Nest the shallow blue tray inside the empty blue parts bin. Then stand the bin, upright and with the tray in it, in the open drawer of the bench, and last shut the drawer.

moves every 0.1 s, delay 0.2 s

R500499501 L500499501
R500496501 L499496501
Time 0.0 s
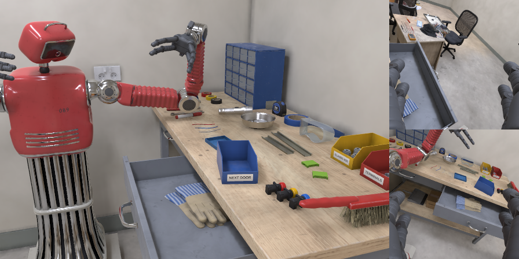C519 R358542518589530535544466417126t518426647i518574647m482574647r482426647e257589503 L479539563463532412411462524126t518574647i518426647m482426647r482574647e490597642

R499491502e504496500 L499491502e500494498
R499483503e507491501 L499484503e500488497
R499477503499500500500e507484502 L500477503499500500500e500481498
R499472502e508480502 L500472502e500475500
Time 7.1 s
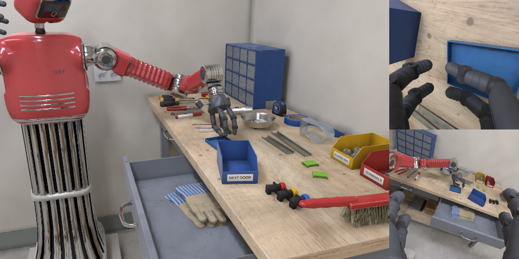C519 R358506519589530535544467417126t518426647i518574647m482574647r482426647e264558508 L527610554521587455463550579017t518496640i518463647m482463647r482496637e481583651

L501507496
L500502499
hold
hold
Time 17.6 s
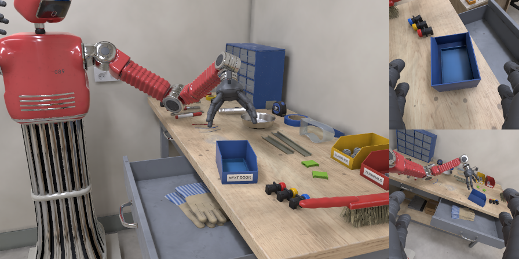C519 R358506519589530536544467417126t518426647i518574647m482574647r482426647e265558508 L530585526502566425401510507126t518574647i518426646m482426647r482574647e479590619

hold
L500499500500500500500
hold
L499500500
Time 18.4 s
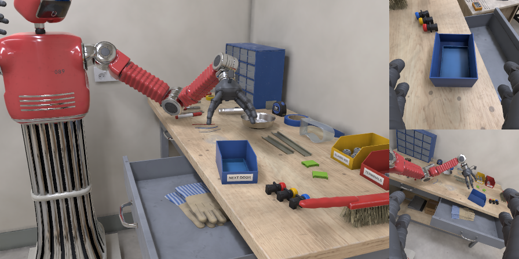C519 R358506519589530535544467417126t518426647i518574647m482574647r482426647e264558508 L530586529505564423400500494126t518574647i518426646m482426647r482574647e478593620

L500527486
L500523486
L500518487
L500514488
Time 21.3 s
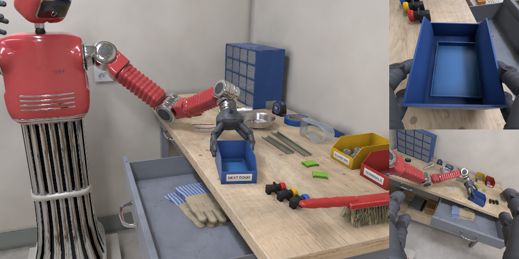C519 R358506519589530535544467417126t518426647i518574647m482574647r482426647e264558508 L530608514505564424400500494100t518559648i518443647m482443647r482558647e472599612

L485474482500497501500
L476486469500496500500
L469495460500495500500
L468497459499494500500
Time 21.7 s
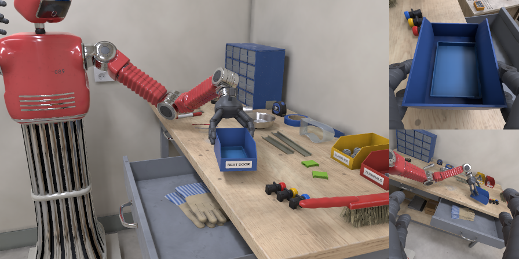C519 R359506519589530535544467417126t518426647i518574647m482574647r482426647e264558508 L528595510506564424400500492100t518559648i518443647m482443647r482558647e474594608

L468498459499494500500
L467499458499495500500
L467499457499495500500
L466499457500494500500
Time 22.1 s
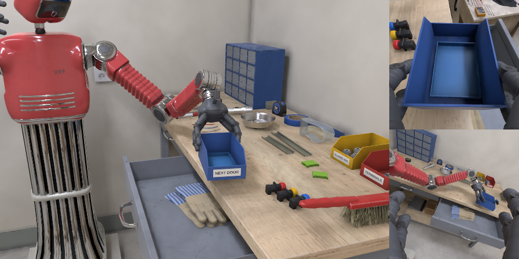C519 R359506518589530535544467417126t518426647i518574647m482574647r482426647e264558508 L517595495511565424401499485100t518559648i518443647m482443647r482558647e469596597

L467498458500494499500
L467498459499494499500
L470501462499495500500
L474503467499496500500
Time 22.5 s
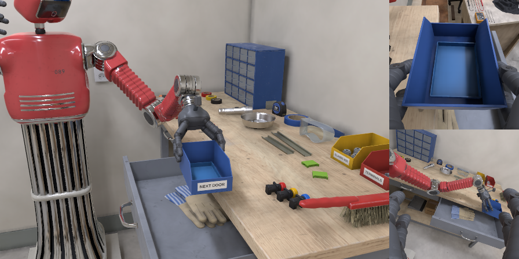C519 R359506518589530535544467417126t518426647i518574647m482574647r482426647e264558508 L504595477517565426403499477100t518559648i518443647m482443647r482558647e461596584

L483508480500497500500
L493512493
L500509501
L501502502
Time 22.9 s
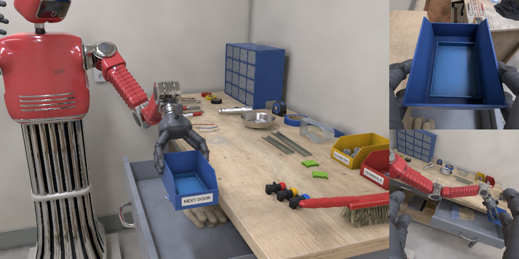C519 R358506518589530535544467417126t518426647i518574647m482574647r482426647e264558508 L492597461523564427404500470100t518559648i518443647m482443647r482558647e453594574

hold
L499498501
L500499501
L500507501
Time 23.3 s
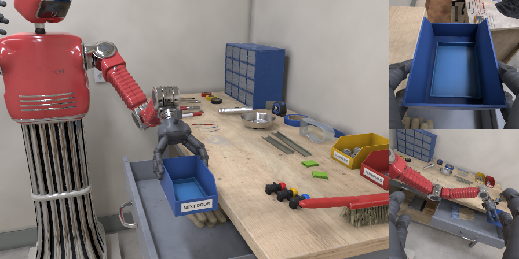C519 R358506518589530535544467417126t518426647i518574647m482574647r482426647e264558508 L492600461523564427405500470100t518559648i518443647m482443647r482558647e453595574

L499516501
L499526501
L500532501
L500535501
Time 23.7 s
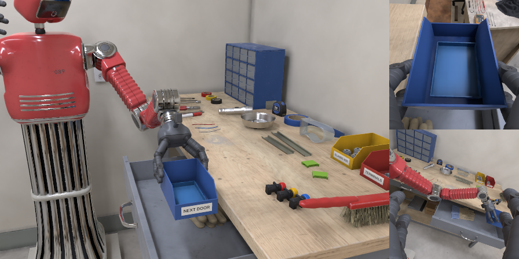C519 R358506518589530535544467417126t518426647i518574647m482574647r482426647e264558508 L492602461523564427405500470100t518559648i518443647m482443647r482558647e452597575

L499535501
L499536501e496511508
L499535501499500500500e497509507
L500536502
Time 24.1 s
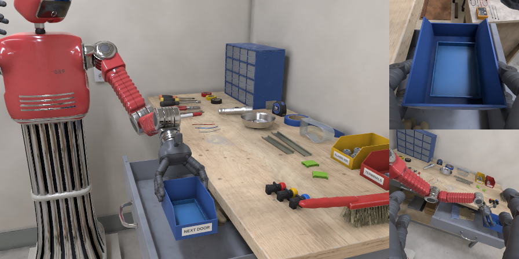C519 R359506518589530535544467417126t518426647i518574647m482574647r482426647e264558508 L492616461523564427405500470100t518559648i518443647m482443647r482558647e449602578

L499536501
L500533501
L500529501
L500521501
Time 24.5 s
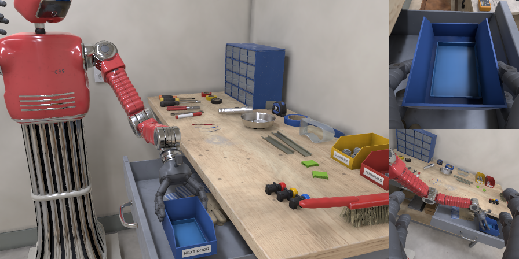C519 R359506519589530535544467417126t518426647i518574647m482574647r482426647e264558508 L492634461523564427405499470100t518559648i518443647m482443647r482558647e448605580

L499513501
L500508501
L500507501
L500503501
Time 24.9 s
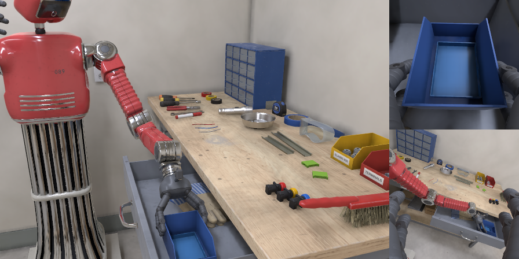C519 R359506518589530535544467417126t518426647i518574647m482574647r482426647e264558508 L492644461523564427405500470100t518559648i518443647m482443647r482558647e446606580

hold
hold
Lt500494501i500513501m500513501r500485501
Lt500499500i500500501m500500501r500500501
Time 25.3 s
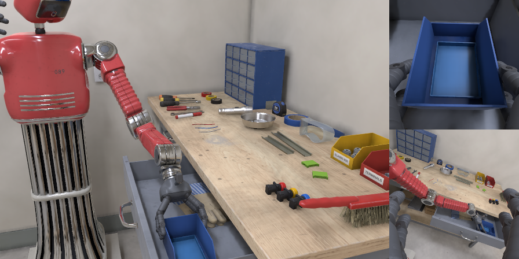C519 R358506518589530535544467417126t518426647i518574647m482574647r482426647e264558508 L492646461523564427405500470100t518559648i518443647m482443647r482558647e445607580

Lt500501500i500499500m500499500r500501500
hold
Lt500501500i500499500m500500499r500501500
Lt500501500m500499500
Lt500505500i500495500m500495500r500505500
Lt500509499i500492500m500491500r500508500
Lt500507499i500492500
Lm500495500
hold
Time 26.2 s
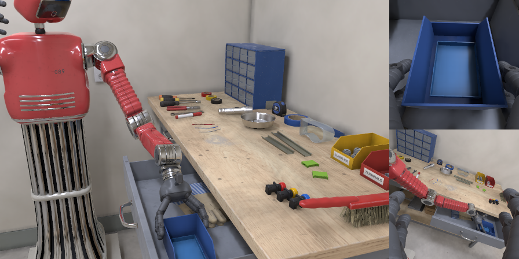C519 R358506518589530535544467417126t518426647i518574647m482574647r482426647e264558508 L492646461523564427405500470113t518566647i518436647m482436647r482565647e445607580

hold
hold
hold
hold
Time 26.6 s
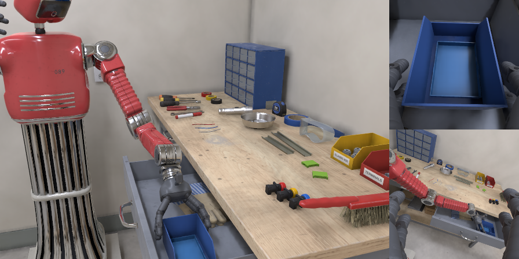C519 R358506518589530535544467417126t518426647i518574647m482574647r482426647e264558508 L492646461523564427405500470122t518569647i518431647m482431647r482569647e445607580

hold
L498490506
L496481512
L494471519
L493464522
L492457524e509508520
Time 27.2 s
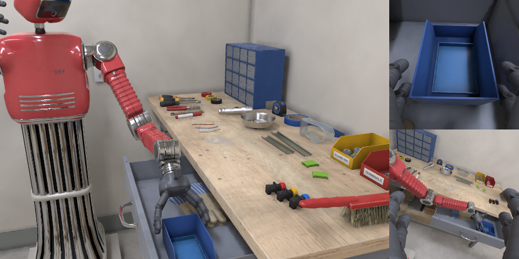C519 R358506518589530536544467417126t518426647i518574647m482574647r482426647e264558508 L491642464523564427405500470122t518569647i518431647m482431647r482569647e446608582

L489455524500499500500e509505518
L478462527500494500500
L466473530500489499500
L455488531499485499500
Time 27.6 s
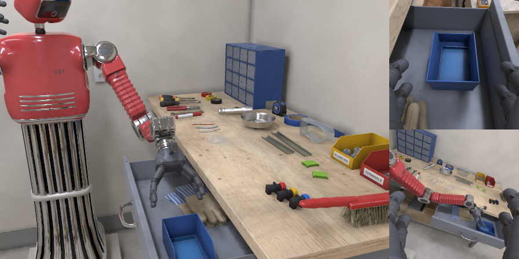C519 R359506518589530536544467417126t518426647i518574647m482574647r482426647e265558508 L487625474524564427405500469122t518569647i518431647m482431647r482569647e449612591

L450495531499482499500
L449500531499480499500
L450499530499480498500e455520508
L449500530499480498500e454517508
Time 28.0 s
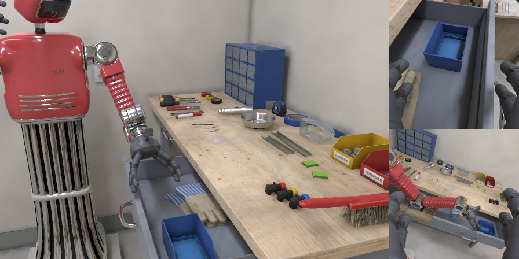C519 R359506519589530536544467417126t518426647i518574647m482574647r482426647e265558508 L472620485538563432412501452122t518569647i518431647m482431647r482569647e438621597

L450500530498481499500e454514506
L449500530499481499500e453511505
L449500530499481499500e454507504
L448500530499480499500e454504503
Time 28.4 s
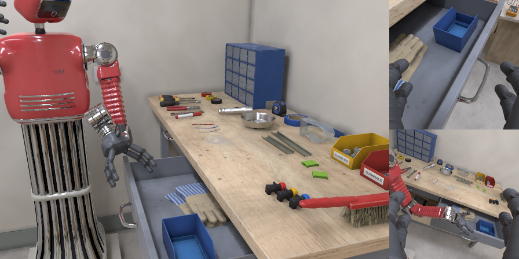C519 R358506519589530536544467417126t518426647i518574647m482574647r482426647e265558508 L452620498556560444429501430122t518569647i518431647m482431647r482569647e419629600

L449501530499481498500e456502503
L451505528499481498500e468500503
L454513527499482499500e485499502
L468529521500486499500e494502508
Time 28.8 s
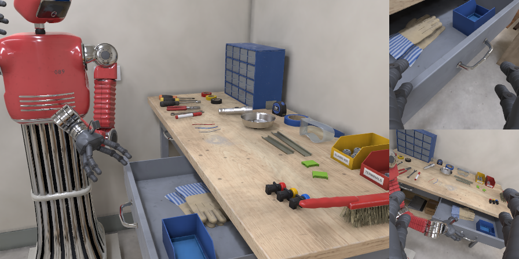C519 R358506519589530536544467417126t518426647i518574647m482574647r482426647e265558508 L429621512572558462453500412122t518569647i518431647m482431647r482569647e401631602

L481544515500491499500e495505517
L493550508e491505522
L501547504e493504521
L510534504e494503518
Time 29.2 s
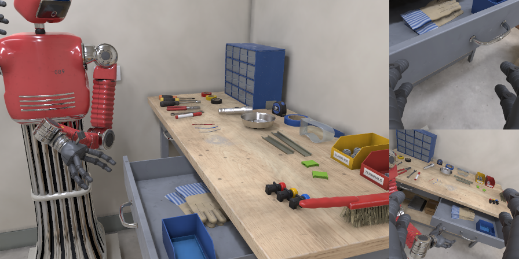C519 R358506518589530535544467417126t518426647i518574647m482574647r482426647e264558508 L418634520578557475470500405122t518569647i518431647m482431647r482569647e396632606

L517518505e494503516
L524507508e495502515
L529501510500500500500e497502515
L534498511500499499500
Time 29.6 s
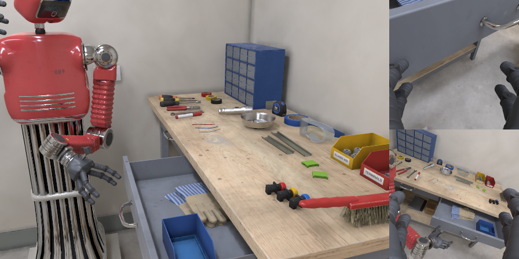C519 R358506518589530535544467417126t518426647i518574647m482574647r482426647e264558508 L423647522578557475470500405122t518569647i518431647m482431647r482569647e393633614

L544498512i500497499
L552498514499500498500i500494499
L554498515i500493498e531503518
L554498516500501498500i500493498e533502517
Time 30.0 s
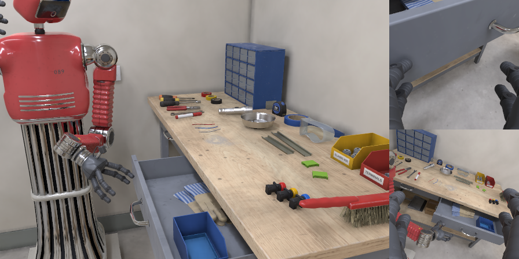C519 R358506518589529535544467417126t518426647i518574647m482574647r482426647e265558508 L436647527579557477472500404118t518569647i518436648m482431647r482569647e394634619

L555498516500501498500i500492498e533501517
L556498516500501498500i500491498e532500517
L554498516500501498500i500489497e532498517
L553498516500501498500i500489497e531497516
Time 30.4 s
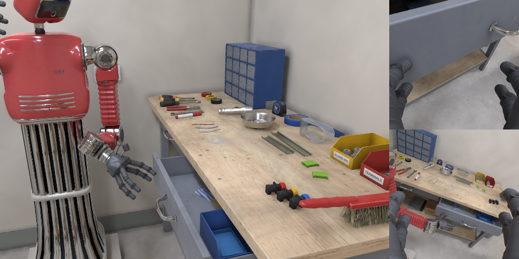C519 R358506518589529535544467417126t518426647i518574647m482574647r482426647e264558508 L453647532580555477473500404118t518569647i518436648m482431647r482569647e405635625

L550497515500501498500i500488497e529496515
L544497513i500487496e525496513
L538497512i500487496e522496512
L531497510i500487495e519496510
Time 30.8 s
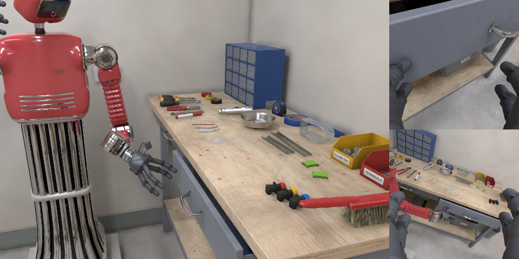C519 R358506518589529535544467417126t518426647i518574647m482574647r482426647e264558508 L474647538582553478474499403119t518569647i518435648m482431647r482569647e415634630

L527498509i500487495e517496508
L523498508i500486495
L520498507i500486495
L514497505i500485495
